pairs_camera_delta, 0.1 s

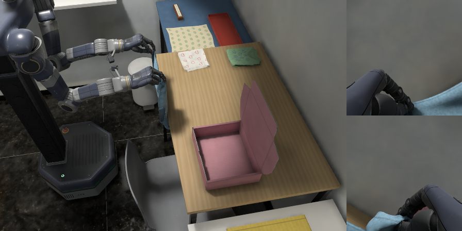R -48 -153 1295, 79 19 59, 57 -59 -57, 0, tips 15 38 125, 24 50 125, 7 51 127, -10 43 56, -22 42 51. L -102 -307 1456, 81 33 49, -58 59 56, 0, tips 13 -48 122, 22 -41 122, 6 -53 127, -10 -43 56, -22 -42 51. Base. Camera 1996, -1 -63 -78

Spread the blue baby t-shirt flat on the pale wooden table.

R: position x=+16 y=+15 z=+21 rotation rx=-0.7 ry=-0.9 rz=+1.4 grip=+1 thumb thumb_x=+6 thumb_y=+46 thumb_z=-28 index index_x=-6 index_y=-19 index_z=-11 middle middle_x=-4 middle_y=-24 middle_z=-17 ring ring_x=-1 ring_y=+0 ring_z=+0 little little_x=+0 little_y=+0 little_z=+0 | L: position x=+12 y=+14 z=+21 rotation rx=+0.0 ry=-1.2 rz=+0.5 grip=+1 thumb thumb_x=+8 thumb_y=-35 thumb_z=-23 index index_x=-7 index_y=+14 index_z=-9 middle middle_x=-2 middle_y=+24 middle_z=-16 ring ring_x=+0 ring_y=+0 ring_z=+0 little little_x=+0 little_y=+0 little_z=+0 | base forward=+0 left=+0 turn_left=+0.0
